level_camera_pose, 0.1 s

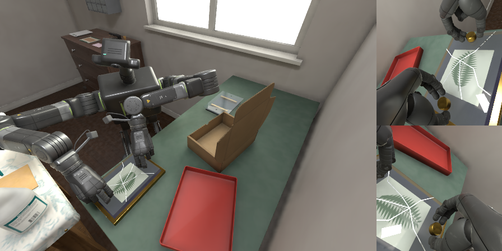R -298 569 269, 0 100 0, 82 0 -57, 28, tips 15 25 125, 24 67 125, 6 68 125, -10 42 57, -22 41 52. L -192 571 408, 0 100 0, -26 0 97, 29, tips 15 -24 124, 24 -67 125, 6 -68 126, -10 -42 59, -22 -41 54. Base. Camera 605, -1 68 73, 100 1 0
R426642317500600500582500443028t500500500i500500500m500500500r500500500l500500500 L452643352500600500474500597029t500500500i500500500m500500500r500500500l500500500 B500500500

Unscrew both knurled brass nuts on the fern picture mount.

R426642317500600500548500412028t500501500r500498507l501498505 L452643352500600501519500598028t500498500m500499499r500502505l500501503
